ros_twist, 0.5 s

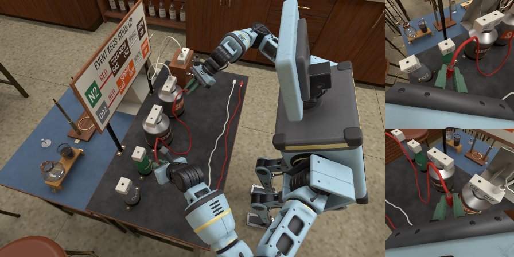R 589 -71 232, 56 46 -69, 75 -64 19, 15. L 594 296 210, 68 -34 -65, -60 -77 -23, 15. Base. Camera 365 616 988, 16 -54 -83, -96 -28 0

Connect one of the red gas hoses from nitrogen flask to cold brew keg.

right_twist: {linear: {x: 0.104, y: 0.201, z: 0.041}, angular: {x: 0.56, y: -0.32, z: -0.32}}
right_gripper: {position: 0.000}
left_twist: {linear: {x: 0.089, y: -0.043, z: 0.029}, angular: {x: -0.50, y: -0.37, z: 0.36}}
left_gripper: {position: 0.000}
cmd_vel: {linear: {x: 0.000, y: 0.000}, angular: {z: 0.000}}
